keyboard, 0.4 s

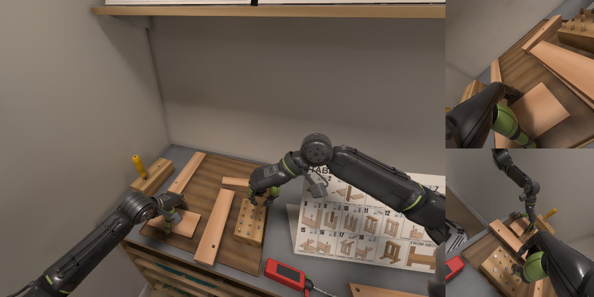R 112 453 322, 0 100 0, -100 0 9, 5, tips 15 32 124, 16 61 125, 6 43 74, -10 40 66, -21 39 60. L -170 604 369, 2 100 0, -33 0 -94, 96, tips 16 12 123, 21 -103 125, 4 -107 125, -13 -106 122, -28 -104 102. Base. Head -13 38. Camera 636, 0 61 79, 100 0 0

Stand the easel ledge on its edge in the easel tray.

R> x1 L> d2 f1 s9 q2
